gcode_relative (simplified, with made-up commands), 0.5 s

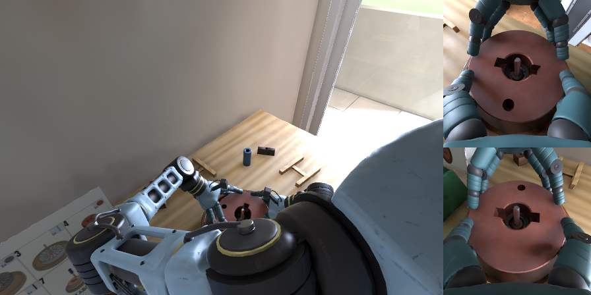R 340 73 90, 46 58 -67, 78 -63 0, 112, tips 19 -75 125, 19 75 126, -19 77 125, -19 -78 124. L 379 124 91, -42 -57 -71, -81 59 0, 112, tips 19 73 127, 19 -74 127, -19 -76 126, -19 76 126. Base. Camera 17 292 737, 68 -27 -68, -39 -92 -3

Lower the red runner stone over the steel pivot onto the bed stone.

T1 G91 G1 X-4.9 Y-6.5 Z0.0
T2 G91 G1 X6.7 Y8.9 Z0.1
T2 M100 (middle) 0.0 -1.4 -0.1
